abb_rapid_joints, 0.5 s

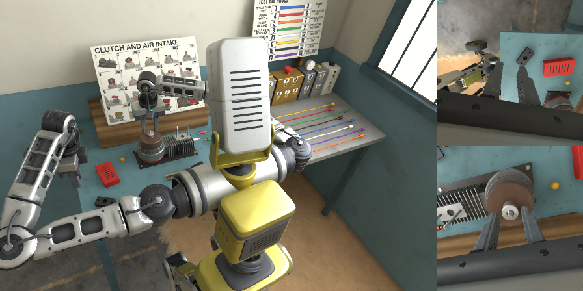R joints 96 -8 -87 55 -87 96 67, 489 84 911, 0 0 -100, 6 100 0, 34. L joints 113 90 -85 124 -73 114 -67, 286 375 977, 0 0 -100, 97 -26 -1, 23. Torso joints 304. Base. Camera -381 362 1696, 60 -42 -68, -49 -87 10
T_ROB_R: MoveAbsJ [96.2,-7.7,-86.5,54.9,-86.6,95.5,66.6], vmax, fine, tool0;
T_ROB_R: g_MoveTo 33.8;
T_ROB_L: MoveAbsJ [113.1,90.0,-84.6,124.3,-72.9,113.6,-67.1], vmax, fine, tool0;
T_ROB_L: g_MoveTo 23.0;
Set_torso [303.8];
Set_base [0.0,0.0,0.0];

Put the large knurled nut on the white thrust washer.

T_ROB_R: MoveAbsJ [99.4,7.6,-82.9,73.7,-83.5,100.3,56.2], vmax, fine, tool0;
T_ROB_R: g_MoveTo 38.8;
Set_base [0.1,0.0,0.0];
